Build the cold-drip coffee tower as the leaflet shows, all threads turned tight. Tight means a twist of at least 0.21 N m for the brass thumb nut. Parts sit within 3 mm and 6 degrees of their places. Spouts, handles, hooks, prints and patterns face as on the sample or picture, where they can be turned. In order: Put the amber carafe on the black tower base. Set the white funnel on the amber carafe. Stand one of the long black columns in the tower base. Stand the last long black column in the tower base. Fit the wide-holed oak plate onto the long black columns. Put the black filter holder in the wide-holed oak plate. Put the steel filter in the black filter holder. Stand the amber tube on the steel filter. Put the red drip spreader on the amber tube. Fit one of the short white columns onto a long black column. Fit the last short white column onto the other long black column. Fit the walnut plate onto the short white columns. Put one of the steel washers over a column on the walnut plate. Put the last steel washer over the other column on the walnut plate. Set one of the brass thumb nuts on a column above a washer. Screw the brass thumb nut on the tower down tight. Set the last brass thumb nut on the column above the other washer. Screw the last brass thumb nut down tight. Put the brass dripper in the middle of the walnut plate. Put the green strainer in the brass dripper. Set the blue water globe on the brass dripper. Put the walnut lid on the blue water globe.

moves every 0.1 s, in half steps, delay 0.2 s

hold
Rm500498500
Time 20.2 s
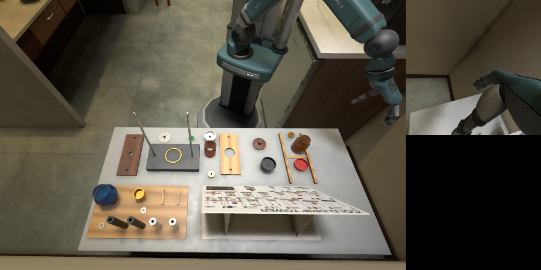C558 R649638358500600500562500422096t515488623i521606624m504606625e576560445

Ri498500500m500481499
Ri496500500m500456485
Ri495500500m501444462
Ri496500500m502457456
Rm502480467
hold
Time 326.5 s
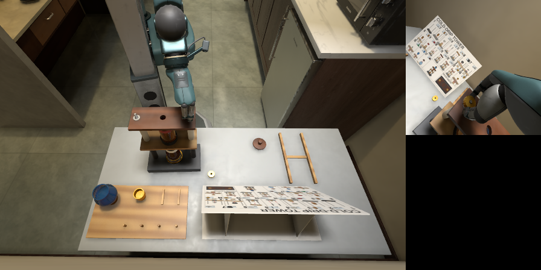C558 R490616340500600500516500401013t515527624i516566625m507545569e470513439

Rt489500500i509500500
Rt483505500i515496500
Rt484508500i515493500
Rt491509500i508492500
Rt500509500i500491499
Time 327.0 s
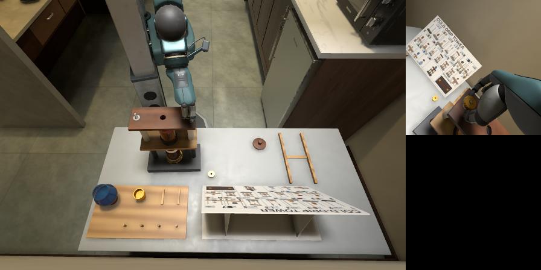C558 R490616340500600500516500401017t507525624i524568625m507545569e470513439

Rt506509500i495490499
Rt508506500i494493499
hold
Rt508504499i495495498
R500502500t509504499i495496498
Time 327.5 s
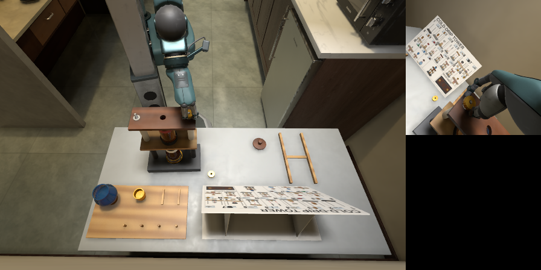C558 R490616340500600500516500401003t501534624i530559625m507545569e470513439

Rt511504499i494496498
Rt512504498i493496497
Rt512505498i492495497
Rt512506498i493494498
Rt510508498i495493498
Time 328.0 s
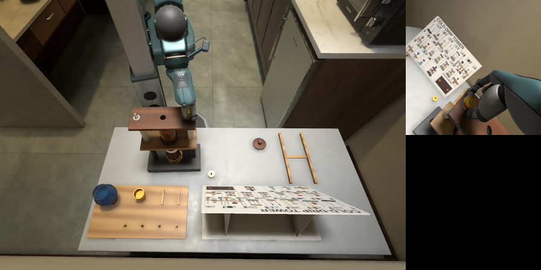C558 R490616340500600500516500401009t505530624i524563625m507545569e470513439

Rt507501500i497500500
Rt504499500i498502500
Rt503496500i499504500
Rt499497500i500503500
Rt492499500i507501500
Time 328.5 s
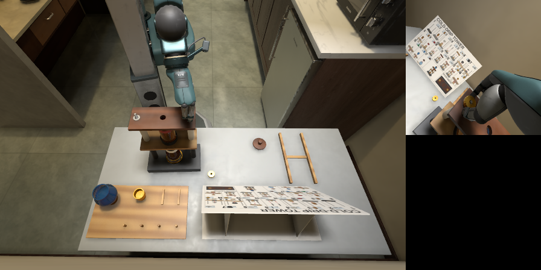C558 R490616340500600500516500401014t516526624i515567625m507545569e470513439

Rt485503500i513497500
Rt483507500i516493500
Rt488508499i511492499
Rt497509499i503492499
Rt504510499i497491498
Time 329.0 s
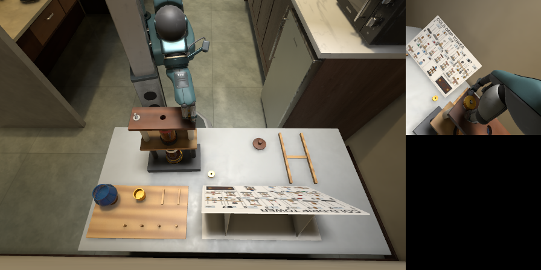C558 R490616340500600500516500401015t504526624i527567625m507545569e470513439

Rt507509499i494491498
Rt507505500i495494499
Rt508505500
Rt509504499i495495498
Rt510504499i494496498
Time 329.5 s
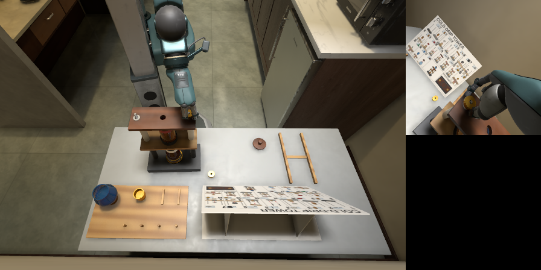C558 R490616340500600500516500401004t501533624i529560625m507545569e470513439

Rt511504498i492496497
Rt512505498i492495497
Rt512506498i493494498
Rt512508498i495493498
hold
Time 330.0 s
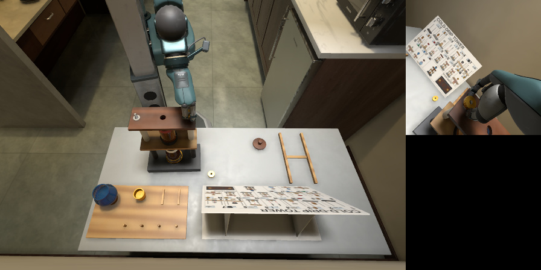C558 R490616340500600500516500401011t507528624i521564625m507545569e470513439

Rt505500500i498501500
Rt503497500i499504500
Rt501497500i499504500
Rt495498500i504502500
Rt488501500i511499500
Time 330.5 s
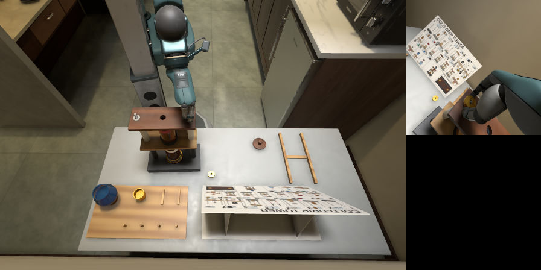C558 R490616340500600500516500401015t517526624i515567625m507545569e470513439

Rt483505500i515494500
Rt485508499i514493499
Rt493509499i506492499
Rt501509500i499491499
Rt507509500i495491499
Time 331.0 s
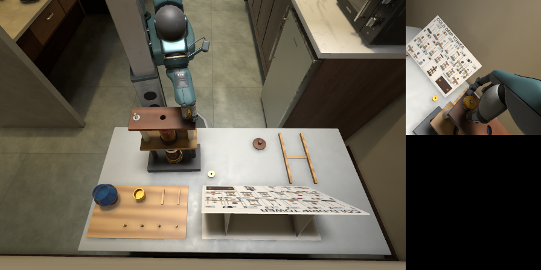C558 R490616340500600500516500401012t501528624i530565625m507545569e470513439

Rt508506500i495493499
hold
Ri496494498
Rt507505500i495495498
Rt508505499
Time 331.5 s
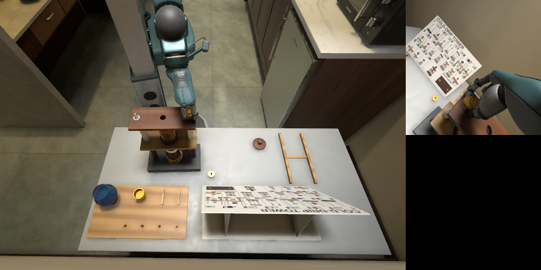C558 R490616340500600500516500401004t501533624i529560625m507545569e470513439

Rt509504499i495495498
hold
Rt509505499i496494498
hold
Rt503500500i499501499
